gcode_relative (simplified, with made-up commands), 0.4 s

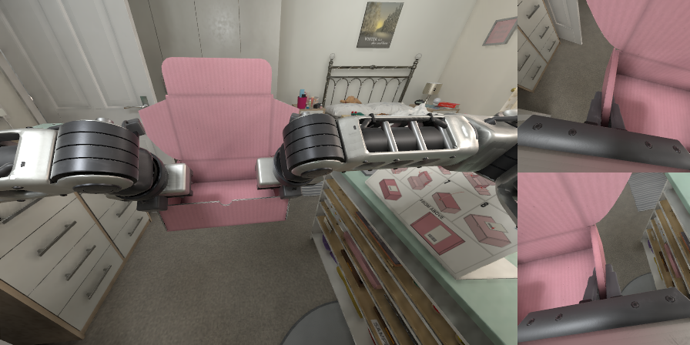R 446 -100 223, 67 0 -74, 0 -100 0, 9. L 445 125 223, 67 0 -75, 0 -100 0, 9. Base. Head -8 32. Camera 128 -13 460, 84 -12 -53, -14 -99 0

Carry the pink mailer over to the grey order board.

T1 G91 G1 X0.0 Y0.0 Z0.0 A0.0 B0.0 C0.0 S0.0
T2 G91 G1 X0.0 Y0.0 Z0.0 A0.0 B0.0 C0.0 S0.1
M100 (base) 96.5 0.0 0.0
